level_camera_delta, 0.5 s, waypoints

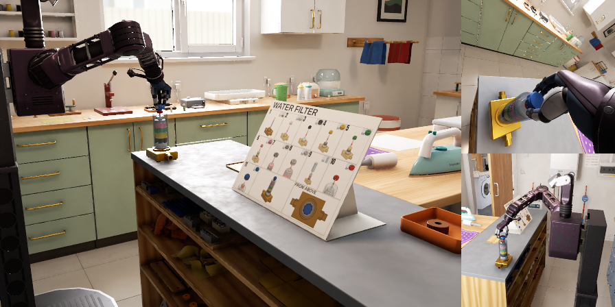R -275 214 1634, 0 100 0, 24 0 97, 30, tips 13 19 104, 20 61 105, 5 61 105, -8 33 49, -18 33 44. Base. Camera 419, 0 24 97, 100 1 0

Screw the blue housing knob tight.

R501500501499610499485t501517496i499494499m500491498r500501498l500501499 B500500500
